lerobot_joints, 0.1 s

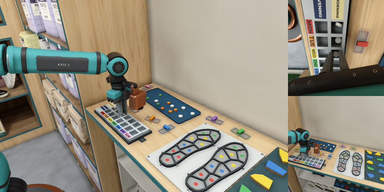R joints 10 -3 106 0 77 59, 611 -99 31, 0 0 -100, 93 36 0, 17. Camera 327 -867 523, 41 79 -46, 87 -49 -7
{"j1.pos": 10.3, "j2.pos": -3.3, "j3.pos": 105.7, "j4.pos": 0.1, "j5.pos": 77.4, "j6.pos": 58.5, "grip.pos": 15}

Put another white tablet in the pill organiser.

{"j1.pos": 10.3, "j2.pos": -3.2, "j3.pos": 105.6, "j4.pos": 0.1, "j5.pos": 77.4, "j6.pos": 58.5, "grip.pos": 29}
